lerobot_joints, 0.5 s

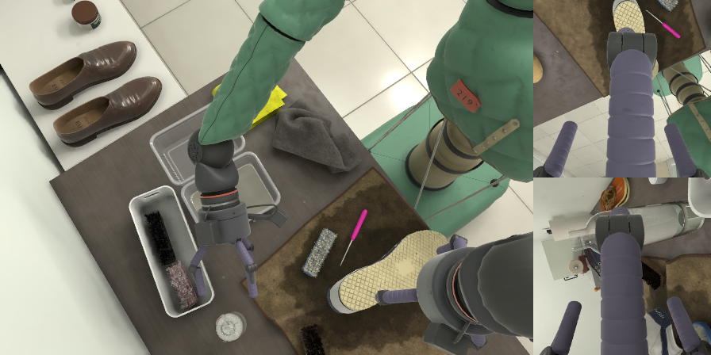R joints 8 63 29 44 70 48 -69, 746 3 891, 38 84 -39, 31 -52 -80, 102. L joints -9 24 8 91 -23 62 21, 547 158 1107, 0 0 -100, 0 -100 0, 102. Torso joints 271. Camera 722 55 1706, -16 -22 -96, -82 57 0
{"right_j1.pos": 7.8, "right_j2.pos": 62.8, "right_j3.pos": 28.5, "right_j4.pos": 43.5, "right_j5.pos": 69.8, "right_j6.pos": 48.1, "right_j7.pos": -69.4, "right_grip.pos": 100, "left_j1.pos": -9.0, "left_j2.pos": 24.2, "left_j3.pos": 7.9, "left_j4.pos": 90.9, "left_j5.pos": -22.6, "left_j6.pos": 62.1, "left_j7.pos": 20.5, "left_grip.pos": 100, "t1.pos": 270.9}

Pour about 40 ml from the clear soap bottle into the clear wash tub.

{"right_j1.pos": 4.5, "right_j2.pos": 81.8, "right_j3.pos": 18.3, "right_j4.pos": 30.2, "right_j5.pos": 67.5, "right_j6.pos": 47.4, "right_j7.pos": -62.3, "right_grip.pos": 100, "left_j1.pos": -9.0, "left_j2.pos": 24.1, "left_j3.pos": 7.9, "left_j4.pos": 90.9, "left_j5.pos": -22.6, "left_j6.pos": 62.1, "left_j7.pos": 20.5, "left_grip.pos": 100, "t1.pos": 270.9}
